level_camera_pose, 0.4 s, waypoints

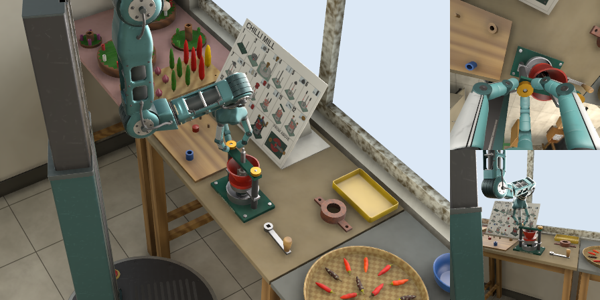R 19 1424 1561, 5 100 -8, 37 -9 -93, 27, tips 0 -22 152, 18 11 152, -19 11 152. Base. Camera 1590, 0 68 73, 100 0 0
R505856640505600492537491407027t500500500i500500500m500500500 B500500500

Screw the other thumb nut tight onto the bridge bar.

R505856640505600492458495410010t500505498i493496497m508495496
